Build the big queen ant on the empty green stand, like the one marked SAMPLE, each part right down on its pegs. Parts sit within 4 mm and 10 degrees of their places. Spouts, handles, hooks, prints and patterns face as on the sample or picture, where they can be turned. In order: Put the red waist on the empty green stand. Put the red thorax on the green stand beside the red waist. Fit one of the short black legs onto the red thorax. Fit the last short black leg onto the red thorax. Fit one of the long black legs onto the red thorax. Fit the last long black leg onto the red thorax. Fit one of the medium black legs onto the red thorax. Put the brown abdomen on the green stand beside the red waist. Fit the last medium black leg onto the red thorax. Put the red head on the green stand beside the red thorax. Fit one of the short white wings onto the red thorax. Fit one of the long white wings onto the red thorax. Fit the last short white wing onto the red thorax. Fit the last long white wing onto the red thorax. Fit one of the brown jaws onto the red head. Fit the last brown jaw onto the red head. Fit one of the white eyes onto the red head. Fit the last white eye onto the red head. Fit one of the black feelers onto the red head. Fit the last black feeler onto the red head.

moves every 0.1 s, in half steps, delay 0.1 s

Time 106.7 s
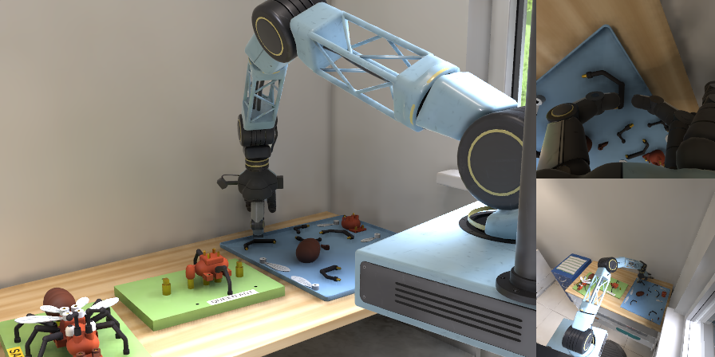C513 R493637681501599514504486599017t500479658i530624657m500519660r470622659e512503578

R500538497e492520503
R499530498
R500516500
hold
R503504500t500501501m500499501
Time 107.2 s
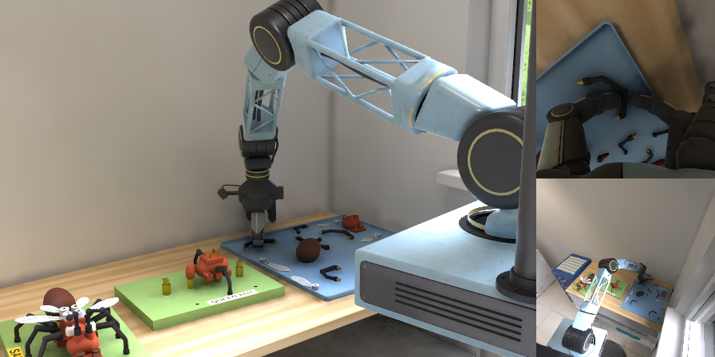C513 R493643681500599514504486599017t500480657i530624657m500519660r470622659e511507579

Rt500504501m500495500
hold
Rt500503501m500495500
Rt500503501m500495500
Rm500495500
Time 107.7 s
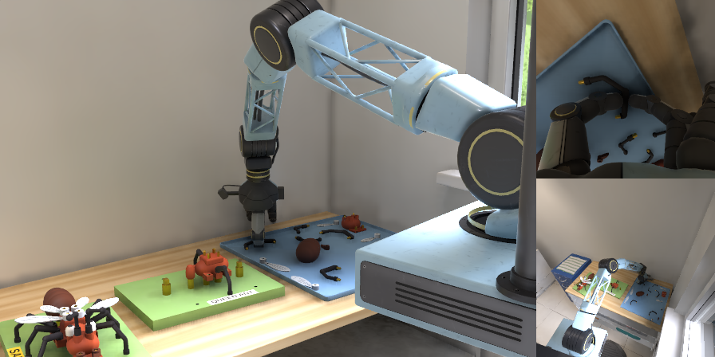C513 R493643681500599514504486599006t500484657i530624657m500514660r470622659e511507579

Rt500503501m500495500
Rt500499499i500499501m500498498r500502498
Rt500501499i500495504m500496497r500499501
Ri500493506r500497503
Rt500502500i500492506m500495498r500496504
Ri500493505r500495504
Ri500493505
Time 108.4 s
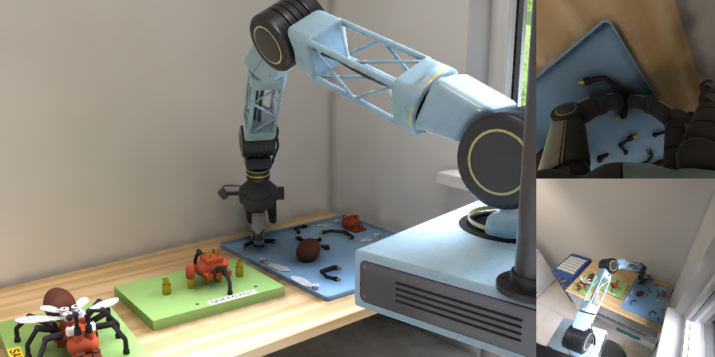C513 R493643681500599514504486599004t500485657i530618662m500512660r470619662e511507579

Rt500502499i500495504
Ri500495504
R500498500i500495504r500501499
R500476500
R500452497
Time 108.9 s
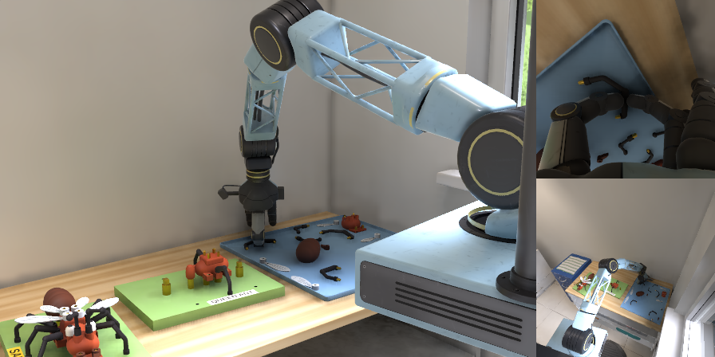C513 R493643681500599514504486599004t500485657i530610668m500512660r470613667e511507579

R500444487502504496500
R502454473504510489500t500504498i500497501m500494497r500501499
R501470452510520480500i500496502m500493497r500499500e449476431
R504478435515526474500i500494503r500499501e437478415
R507482422520530470500i500492504e428486404
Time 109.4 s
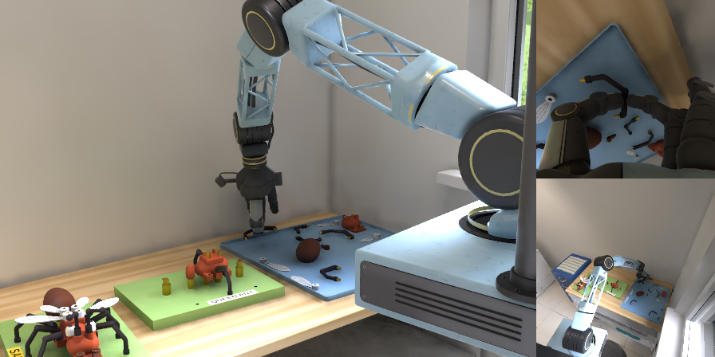C513 R494633676507598517510482598004t500485657i530605671m500511660r470609670e506499570

R507486420522530469500e423500397
R506488418524530469500t500505498i500493503r500501499e424512395
R506488421524530469500e427524395
R507490425526528471500e427538395
R507494432525524474500
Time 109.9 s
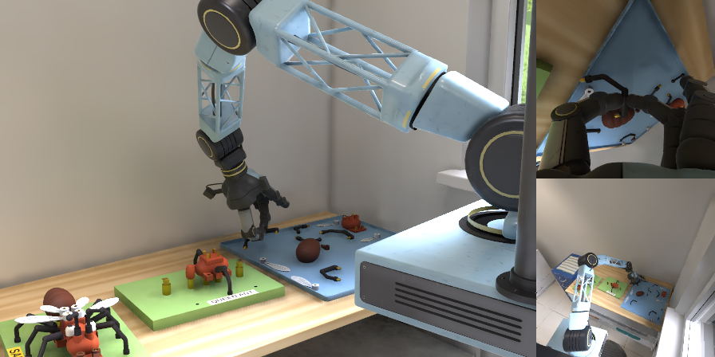C513 R496629656536588529528460587003t500485658i530596675m500511660r470605672e489498546

R504498445522518479500
R504502459515514484500
R504506472510510487500
R503510480507506492500
R502512489505504496500
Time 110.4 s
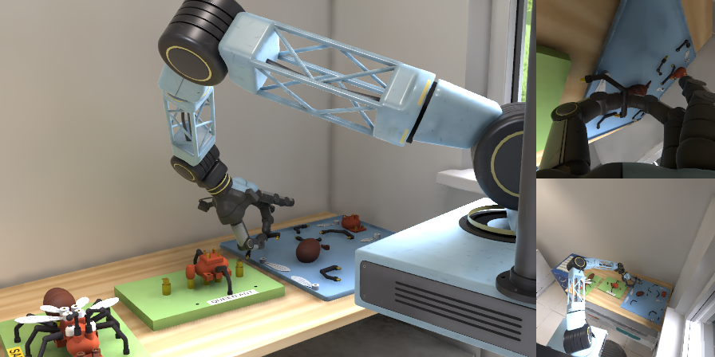C513 R497628644555576535533442574003t500485658i530595676m500511660r470603673e476509526

R502512496
R500510500499500498500
hold
hold
hold
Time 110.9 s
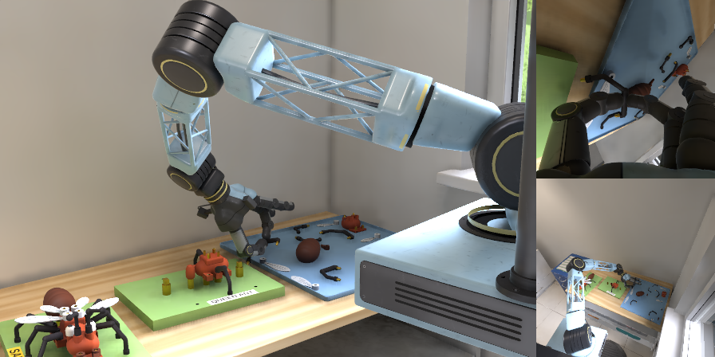C513 R497631642557574536532440573003t500485658i530595676m500511660r470603673e474512525

hold
R493496490498506517500
R487494480492512533500
R491484472490520543500
R493482468488524547500
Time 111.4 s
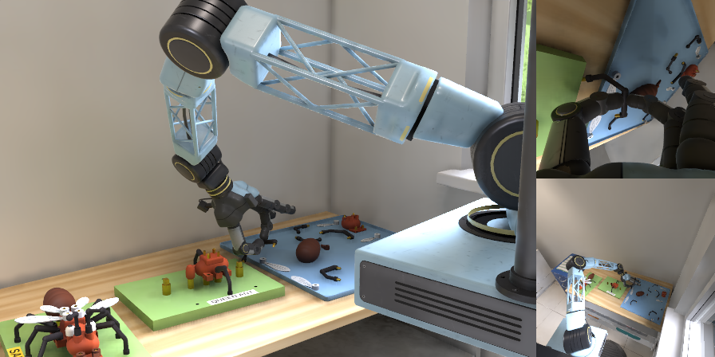C513 R496630639547583531544447573003t500485658i530595676m500511660r470603673e477505527

R490482467484528549500
R490484467480526547500
R490490473478524544500
R490494477479520538500
R493496488486512525500
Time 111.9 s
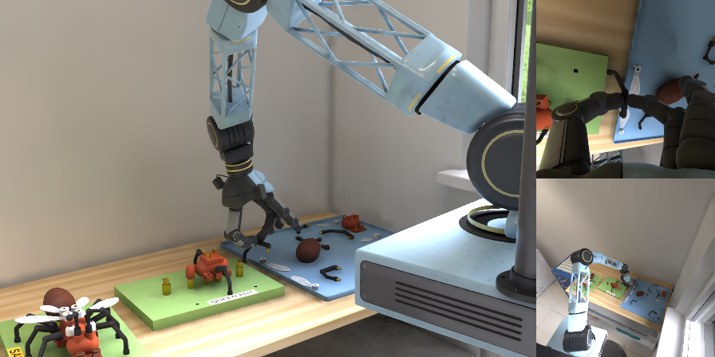C513 R492627631516598511574480564003t500485658i530595676m500511660r470603673e497481540

hold
hold
R499500498
R503498500
R509484506
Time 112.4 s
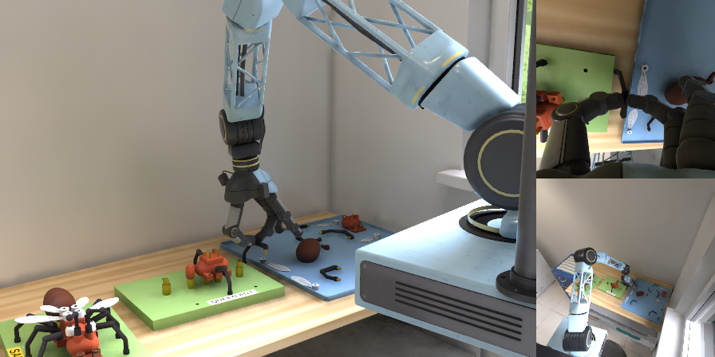C513 R492627630509599507578489562003t500485658i530595676m500511660r470603673e504476546

R514466509
R506440505503498500500
R490428493504492499500
R456432471511480502500
R426450451516468505500
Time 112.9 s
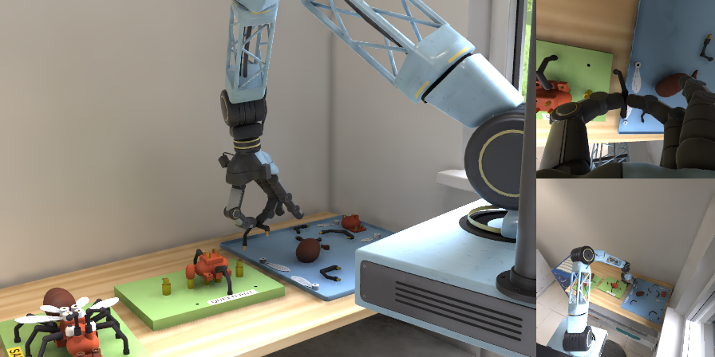C513 R491614630508599509575487565003t500485658i530595676m500511660r470603673e507470542

R403472437522458503500
R396486431526454501500t500505496m500494497
R392500429527454500500
R394506432527454500500
R407520439526460498500
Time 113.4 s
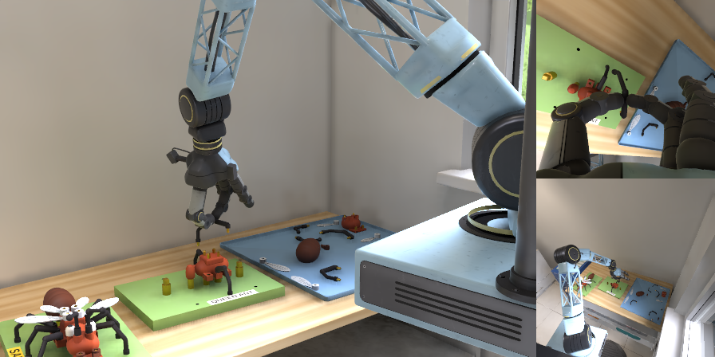C513 R466609615499595531547473584003t500485658i530595676m500512660r470603673e504462521

R422534449523468498500
R449544466516478498500
R472544483510488500500
R492536496
R499530498
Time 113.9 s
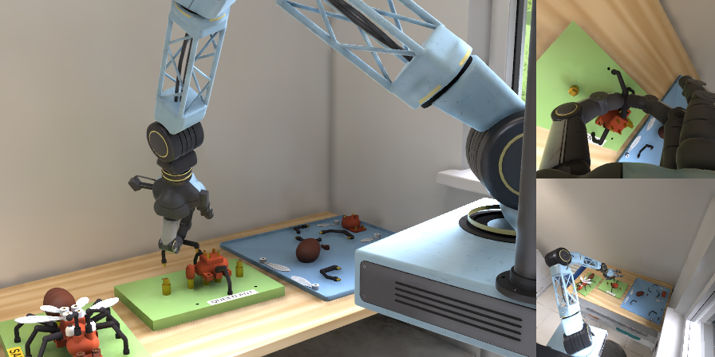C513 R451618606493589544527459587003t500485658i530595676m500512660r470603673e494470507

R500520500
R501514502
R501508502
hold
hold
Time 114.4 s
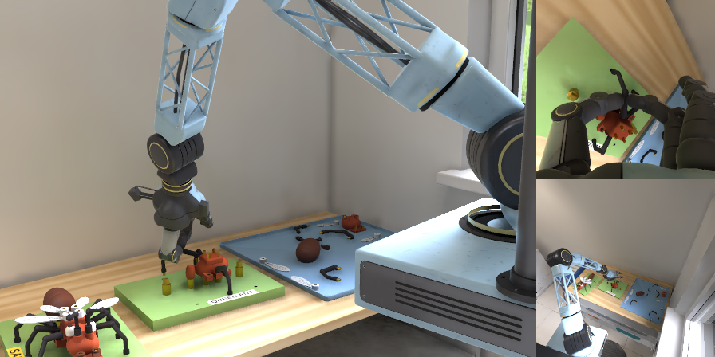C513 R451622606492589544528459587003t500485658i530595676m500512660r470603673e491473508

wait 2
R499502498504500502500
R499506498505500504500
R499510498505500504500
R501510502
R500510500
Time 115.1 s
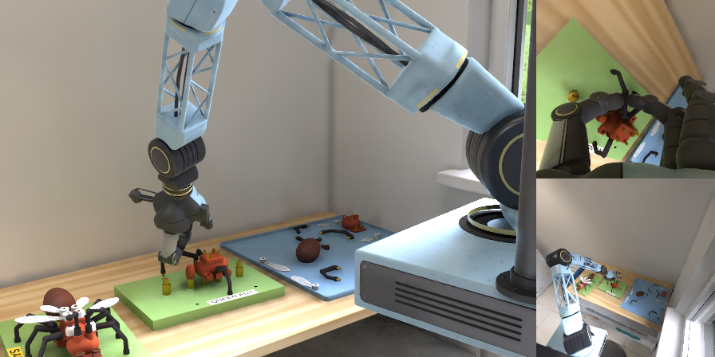C513 R451623605491588546529458586003t500485658i530595676m500512660r470603673e490474507

R500508500
R500506500
hold
hold
R502502499
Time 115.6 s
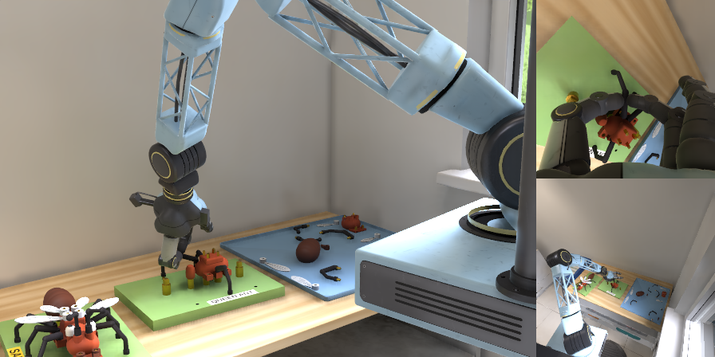C513 R451625605491588547529457586004t500485658i530595676m500512660r470603673e489475507

hold
hold
Rt500506496m500492496
R501504502t500508495i500501500m500489494
R501506502501500502500i500500501
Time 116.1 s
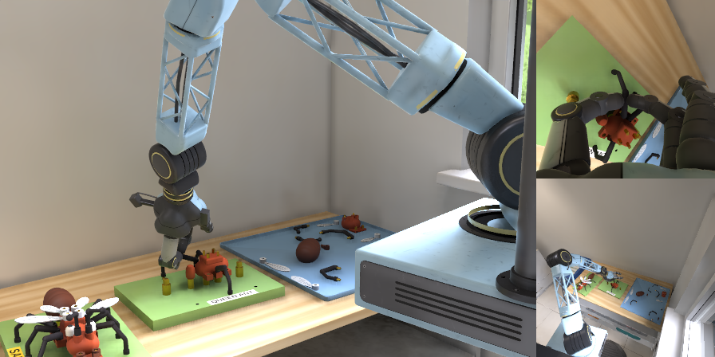C513 R451625605491588547529457586003t500485658i530595676m500512660r470603673e489475507

R503510500m500488494
R503512500500500503500
R503514500
R503514500
R502512499
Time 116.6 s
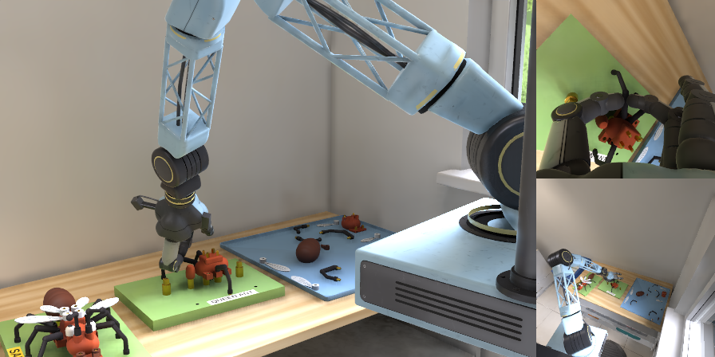C513 R451627606489588547529458586003t500485657i530595677m500512660r470603673e489475509

hold
R500510500500500500500
hold
Rt500507496i500500499m500489495
R500506500t500503498i500500499m500494498r500502499
R500502500t500499500i500501500m500499500r500501500
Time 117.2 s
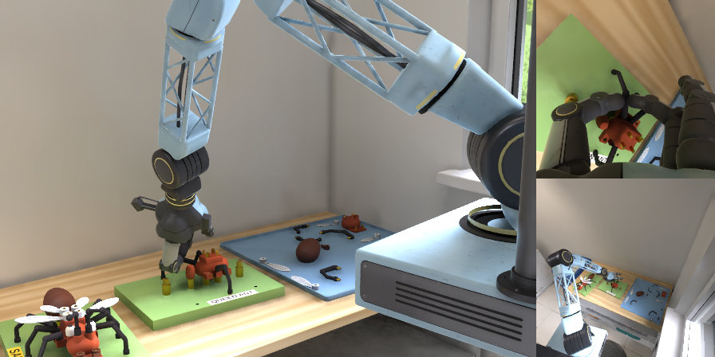C513 R451627605489587547529457586003t500486657i530595677m500512660r470603673e489476509

R500500500i500501500m500500501
R500498500t500499500m500501500
R502490496t500498500r500499501
R502480493t500497500i500503499m500503500r500501499
R502470493t500496500i500508496m500505500r500506496
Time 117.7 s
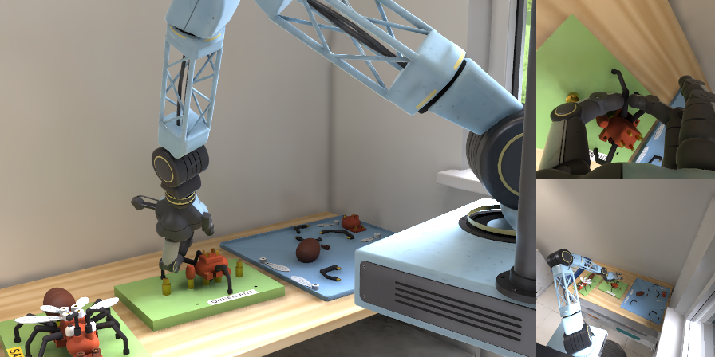C513 R451626605489588547529457586006t500484657i530595676m500513660r470603673e490475508

R502468496t500496501i500517490r500513491
R500478497i500516490r500514490
Ri500516489r500512491
Ri500514490r500510492
Ri500510492r500507494
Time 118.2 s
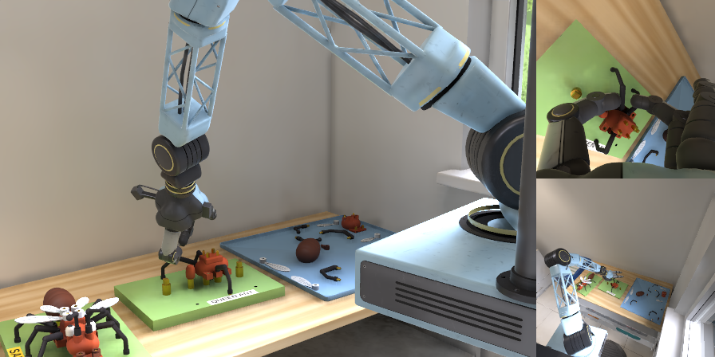C513 R451621604489588547529457586014t500480657i530616664m500518660r470618663e492471505

R501498502i500507494r500505496
R502482503t500499500m500501500
R509462508498502501500
R533456528494510502500
R563470558490518503500
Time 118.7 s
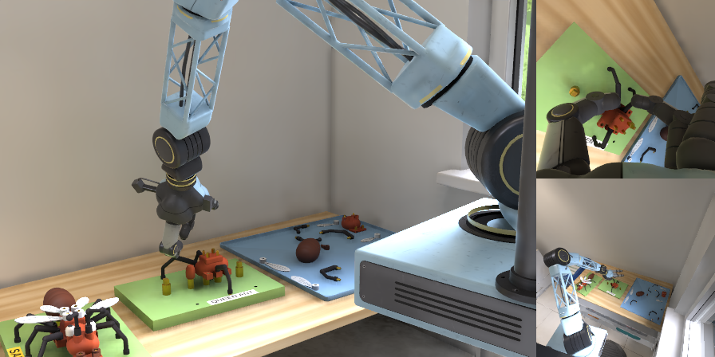C513 R452616605489588547530458586016t500480657i530624657m500519660r470624657e494469505

R587494583487524502500
R597510593486526501500
R599518593486528501500
R601520595487528502500
R602522593487530502500
